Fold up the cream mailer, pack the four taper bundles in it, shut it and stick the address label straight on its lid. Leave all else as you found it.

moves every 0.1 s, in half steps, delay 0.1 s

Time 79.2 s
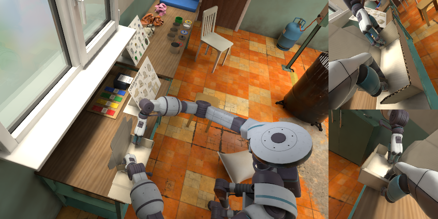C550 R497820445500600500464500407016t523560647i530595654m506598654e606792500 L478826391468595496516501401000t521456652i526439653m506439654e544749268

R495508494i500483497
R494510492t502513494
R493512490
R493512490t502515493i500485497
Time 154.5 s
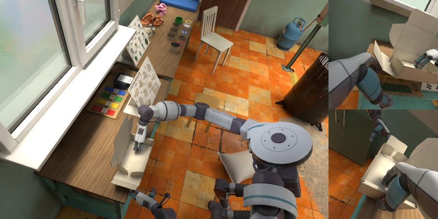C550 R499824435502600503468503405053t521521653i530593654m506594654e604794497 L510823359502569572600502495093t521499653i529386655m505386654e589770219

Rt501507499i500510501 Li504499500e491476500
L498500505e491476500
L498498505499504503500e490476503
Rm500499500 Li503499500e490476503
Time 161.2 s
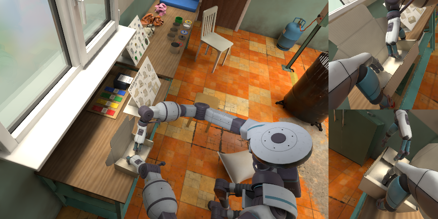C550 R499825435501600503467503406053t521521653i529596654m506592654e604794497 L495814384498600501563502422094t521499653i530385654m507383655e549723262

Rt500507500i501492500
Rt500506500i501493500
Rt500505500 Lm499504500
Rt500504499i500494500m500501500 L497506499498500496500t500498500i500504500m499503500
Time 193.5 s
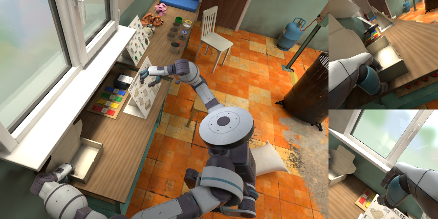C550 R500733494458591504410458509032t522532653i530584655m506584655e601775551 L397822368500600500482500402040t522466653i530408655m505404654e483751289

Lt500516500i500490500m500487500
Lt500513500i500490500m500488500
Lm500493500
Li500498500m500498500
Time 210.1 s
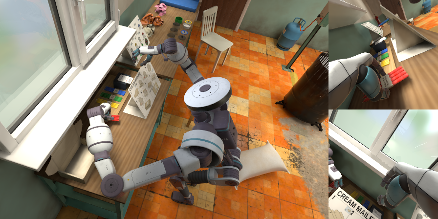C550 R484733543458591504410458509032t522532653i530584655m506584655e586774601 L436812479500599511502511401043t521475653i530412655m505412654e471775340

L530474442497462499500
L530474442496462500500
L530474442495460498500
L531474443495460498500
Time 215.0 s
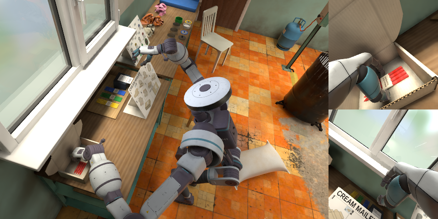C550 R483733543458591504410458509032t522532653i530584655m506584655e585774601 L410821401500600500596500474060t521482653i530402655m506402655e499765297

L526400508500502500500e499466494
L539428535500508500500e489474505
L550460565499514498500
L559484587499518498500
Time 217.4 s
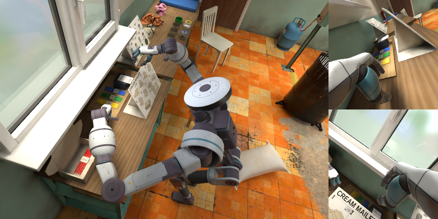C550 R484733543458591504410458509032t522532653i530584655m506584655e585774601 L436812479500599511500511401066t521486653i530399655m506399655e469776345

L462518580501530502500
L460512592498526501500
L461508600496522502500e476488631
L475504601493514503500
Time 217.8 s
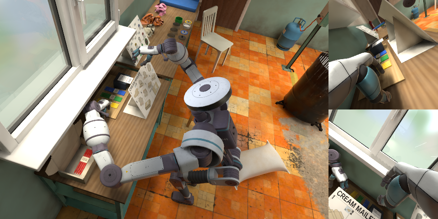C550 R484733543458591504410458509032t522532653i530584655m506584655e585774601 L427816496503599510479511403067t521486653i530399655m506399655e464777369

L491506593489506505500
L505506586487500506500
L512506576487498506500
L511502550491496504500
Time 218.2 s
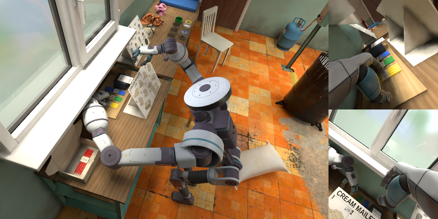C550 R484733543458591504410458509032t522532653i530584655m506584655e585774601 L425817514502600503474503404067t521486653i530399655m506399655e462773391

hold
hold
hold
hold
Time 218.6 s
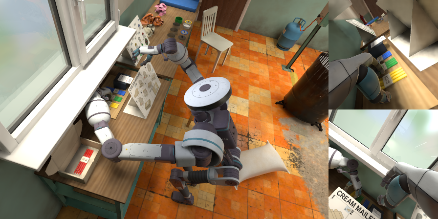C550 R484733543458591504410458509032t522532653i530584655m506584655e585774601 L426817518500600500475500403067t521486653i530399655m506399655e462772393

hold
L500510509500502500500e500498509
L502518514500504500500e503502516
L502524514e504508514
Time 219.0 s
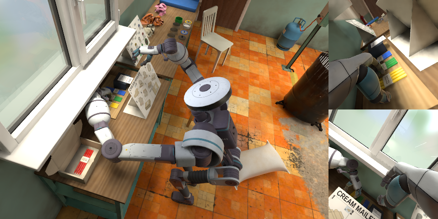C550 R484733543458591504410458509032t522532653i530584655m506584655e585774601 L426818519500600500474500403067t521486653i530399655m506399655e462772395

L501524506e503510505
L500526500
L500522500
hold
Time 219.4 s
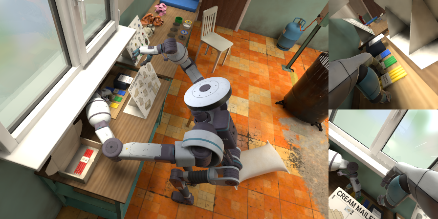C550 R484733543458591504410458509032t522532653i530584655m506584655e585774601 L426823520500600500474500404067t521486653i530399655m506399655e463775395

hold
L500502500
hold
Lt500497500i500502500m500502500
Lt500493500i500505500m500505500
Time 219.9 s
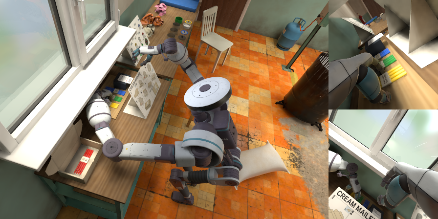C550 R484733543458591504410458509032t522532653i530584655m506584655e585774601 L426824521500600500474500404066t521486653i530399655m506399655e463775396

Lm500505500
Li500505500m500505500
Lt500496500i500505500m500505500
Lt500496500i500505500m500506500
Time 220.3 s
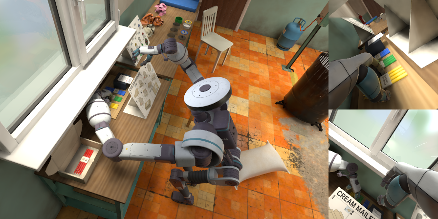C550 R484733543458591504410458509032t522532653i530584655m506584655e585774601 L426824520500600500474500404055t521481653i530405655m506405655e463775396

Lt500496500i500506500m500506500
Lt500495500i500506500m500506500
Lt500495500i500506500m500506500
Lt500495500i500506500m500506500
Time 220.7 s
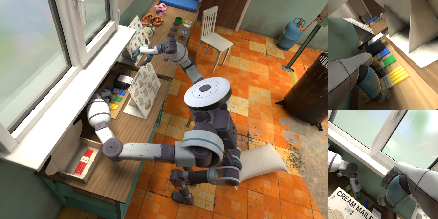C550 R484733543458591504410458509032t522532653i530584655m506584655e585774601 L426824520500600499474500404046t521479653i529412655m506413655e463775396

Lt500497499i500502499m500501499
Lt501490499i500505499m500502499
Lt501483497i500509498m500504498
Lt501481497i500510498m500505498
Lt501481497i500511497m500507498
Li500512497
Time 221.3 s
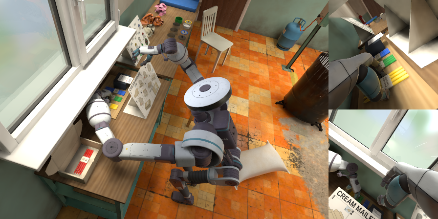C550 R484733543458591504410458509032t522532653i530584655m506584655e585774601 L426824520500600500474500404043t521477653i530414655m506414654e463775396

hold
Li500511498
hold
L500500500
L500490500
L499476498
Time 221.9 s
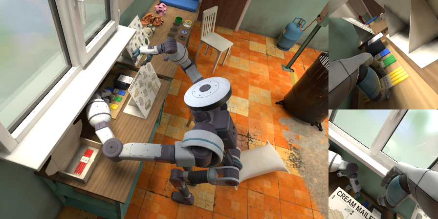C550 R484733543458591504410458509032t522532653i530584655m506584655e585774601 L426824520500600500474500404043t521477653i530414655m506414654e463775396

L499460489
L499458483
L498472486
L499490494
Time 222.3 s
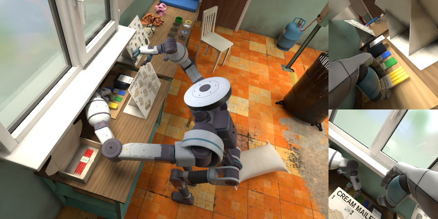C550 R484733543458591504410458509032t522532653i530584655m506584655e585774601 L426817518500600500474500404043t521477653i530414655m506414654e462772393

hold
hold
L490498456506500499500e497504453
L482494411512500497500e501518404
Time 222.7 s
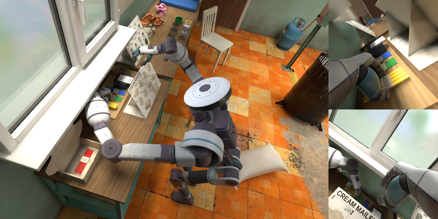C550 R484733544458591504410458509032t522532653i530584655m506584655e585774601 L426816518500600500473500404043t521477653i530414655m506414654e462772390

L491494383514494496500e507526366
L517496386512488497500e514526361
L535496393510482498500e522518355
L543492398507478497500e529510360
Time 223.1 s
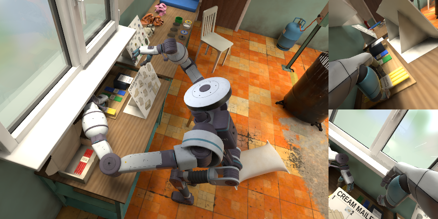C550 R483733543458591504410458508032t522532653i530584655m506584655e585774601 L427816496501600509479509403043t521477653i530414655m506414654e465777362

L540486412503472496500e528496381
L535480428498466496500e524482402
L532476441496464497500
L531472443497462499500
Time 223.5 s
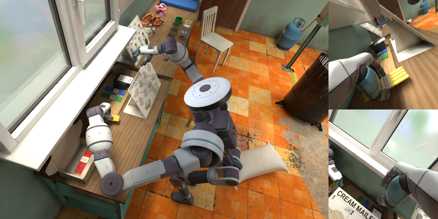C550 R484733543458591504410458509032t522532653i530584655m506584655e586774601 L435812480500599511500511401043t521477653i530414655m506414654e470774341

L533474443496462497500
L530474442496460497500
L528476442495462498500
L528476442496462500500
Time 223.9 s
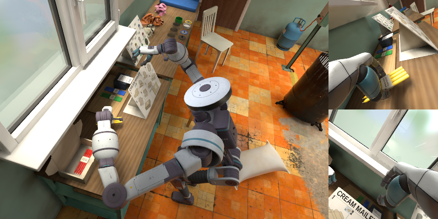C550 R484733543458591504410458509032t522532653i530584655m506584655e586774601 L442807468498600509528509404043t521477653i530414655m506414654e476769327

L516478441495462498500
L501482437496460497500e524478453
L480488434496460497500t503482497e523478456
L465494430496460497500
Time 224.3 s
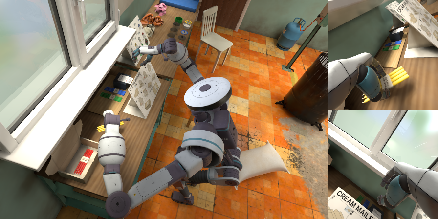C550 R484733543458591504410458509032t522532653i530584655m506584655e585774601 L444803455497600506553507416043t521477653i530414655m506414654e481765317

L458498429494462496500
L456496430494462496500
L456494430496462497500
L457496427496460497500e521486470
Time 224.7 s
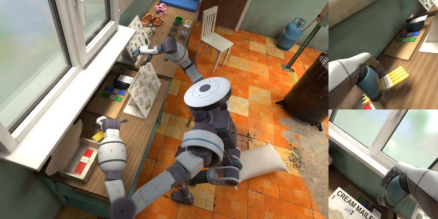C550 R484733543458591504410458509032t522532653i530584655m506584655e585774601 L436802441498600503574503433043t522477653i530414655m506414654e486764310

L457498427495460498500e518484474
L455496428494462496500e516486477
L452498426496468497500e523490469
L447502417497474499500t501481497m500505499e529492464
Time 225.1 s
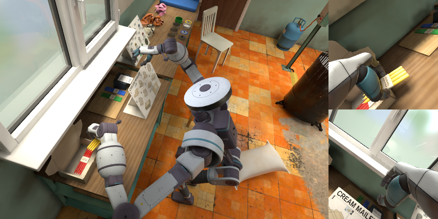C550 R484733543458591504410458509032t522532653i530584655m506584655e586774601 L428801426500600501590500455043t522477653i530414655m506414654e491761304

L446504413498478501500e534492460
L446506413498480501500e533492462
L443514421498484501500e527496472
L445526435500490500500e521502479
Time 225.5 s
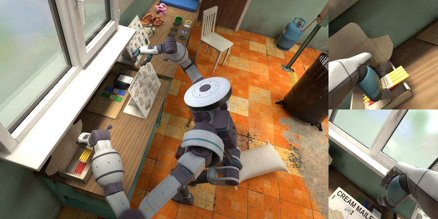C550 R484733543458591504410458509032t522532653i530584655m506584655e585774601 L417802408500600500595500470043t522477653i530414655m506414655e497759298

L461548461e516510486
L483566484
L497574499
L501570502
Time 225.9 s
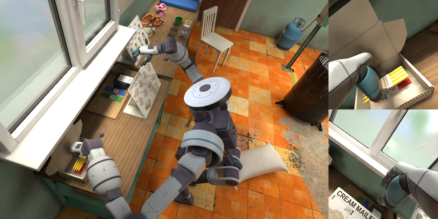C550 R484733543458591504410458509032t522532653i530584655m506584655e585774601 L411813400501600500596499473043t522477653i530414655m506414655e499763296

L501552502
L500536500
L500516500
hold
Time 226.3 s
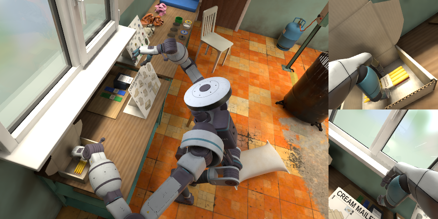C550 R484733543458591504410458509032t522532653i530584655m506584655e585774601 L410823400501600500596500472043t522477653i530414655m506414655e499766296

hold
L501502502500498500500
Lt500482497m500506498
hold
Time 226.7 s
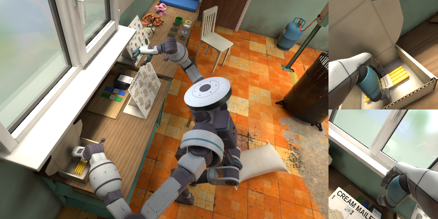C550 R484733543458591504410458509032t522532653i530584655m506584655e585774601 L411823401500600500596500473043t521477653i530414655m506414655e499766297

Lt500487498i500509498m500505499
Lt500495500i500503500m500502500
Lt501500500i500499500m500499500
Lt501500500
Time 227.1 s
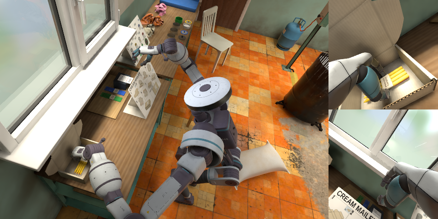C550 R484733543458591504410458509032t522532653i530584655m506584655e585774601 L411823401500600500596500473046t521479654i530413655m506413655e499766297

Lt500500499i500499500m500499500
Lt500501500i500499500m500499500
Lt500503500i500497500m500497500
Lt500506500i500491500m500491500
Lt500504500
Lt500501500i500495500
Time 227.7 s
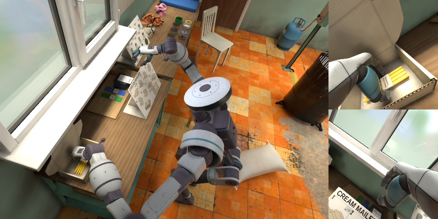C550 R484733543458591504410458509032t522532653i530584655m506584655e585774601 L411823401500600500596500473056t521483653i530406655m506406655e499766297

Lt500497500i500499499m500499499
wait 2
Lt500499500
hold
L502492499t500502500i500498500m500498500
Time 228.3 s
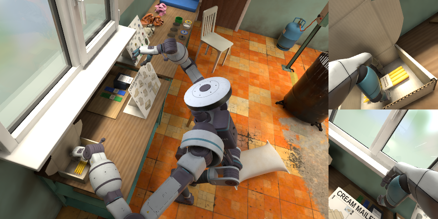C550 R484733543458591504410458509032t522532653i530584655m506584655e585774601 L411823401500600500596500473057t521481653i530403654m506404654e499766297

L504458498t500505500i500495500m500494500
L508420498e499468494
L519400507498502501500
L533408522498504501500
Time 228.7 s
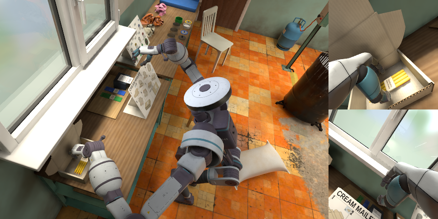C550 R484733543458591504410458509032t522532653i530584655m506584655e585774601 L412810401500600500596500473066t521485653i530399654m506398654e499761296

L547442553500512500500
L556474582500518500500
L561492597499520498500e462504538
L560494600499522498500e459504544
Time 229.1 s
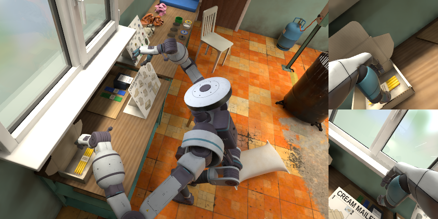C550 R484733543458591504410458509032t522532653i530584655m506584655e585774601 L423802415499600500593501463067t521485653i530399654m506398654e494761300

L556496591500526500500e465506539
L550502582503534501500e473512533
L545502576505538502500e480512527
L542502575505540502500e480512527
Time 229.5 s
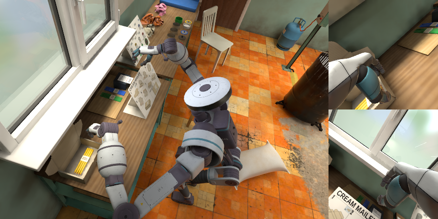C550 R484733543458591504410458509032t522532653i530584655m506584655e585774601 L433802433498600501583502444067t521485653i530399654m506398654e488762308

L542504575504540503500e477510531
L541504573504540503500
L542504575505540502500
L540504574505540502500
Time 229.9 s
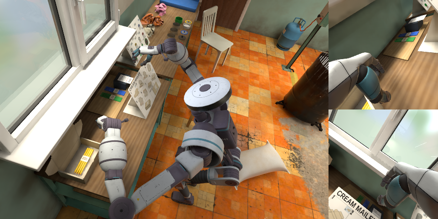C550 R484733543458591504410458509032t522532653i530584655m506584655e585774601 L441802449497600503563505423067t521485653i530399654m506398654e483765315

L529508570505542502500
L515512568505542502500e476510542
L495518564504540500500
L477524559504540500500
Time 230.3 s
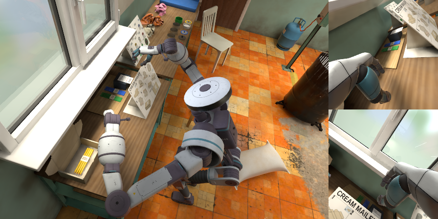C550 R484733543458591504410458509032t522532653i530584655m506584655e585774601 L444804463497600507538507408067t521485653i530399654m506398654e477767324

L468528559506540499500
L466528558506540499500
L468526559504540500500
L468526559505540502500
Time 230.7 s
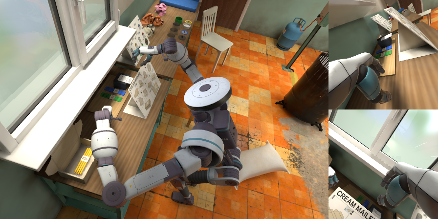C550 R484733543458591504410458509032t522532653i530584655m506584655e585774601 L438810475500600510511510401067t521485653i530399654m506398654e472772337

L469526561505540502500
L469526566503538501500e477518586
L473516584501528502500e472506604
L478508603498520501500e472498619
